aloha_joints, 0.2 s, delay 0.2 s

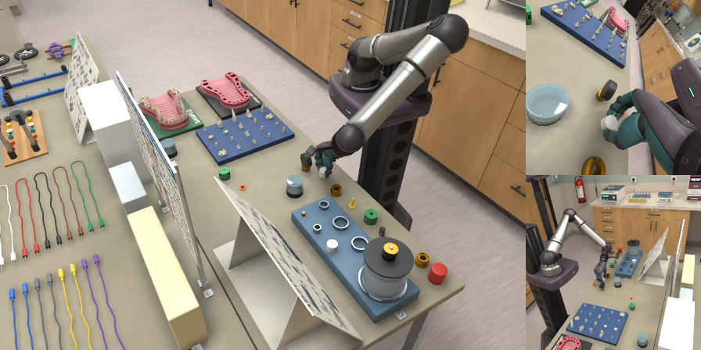R joints -96 59 -54 109 24 64 123, 303 216 38, 0 0 -100, -6 -100 0, 22, tips 15 27 124, 24 64 125, 6 63 125, -9 40 60, -21 40 54. Torso joints 678. Base. Camera 792 1080 923, -23 -70 -67, -94 35 -5
[-1.675, 1.032, -0.942, 1.907, 0.426, 1.114, 2.145, 0.23, 0.015, 0.027, 0.124, 0.024, 0.064, 0.125, 0.006, 0.063, 0.125, -0.009, 0.040, 0.060, -0.021, 0.040, 0.054, 0.678, 0.000, 0.000, 0.000]

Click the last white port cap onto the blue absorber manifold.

[-1.679, 1.022, -0.950, 1.907, 0.418, 1.123, 2.145, 0.08, 0.016, 0.039, 0.121, 0.023, 0.058, 0.124, 0.006, 0.057, 0.123, -0.010, 0.042, 0.056, -0.021, 0.042, 0.051, 0.678, 0.000, 0.000, 0.000]
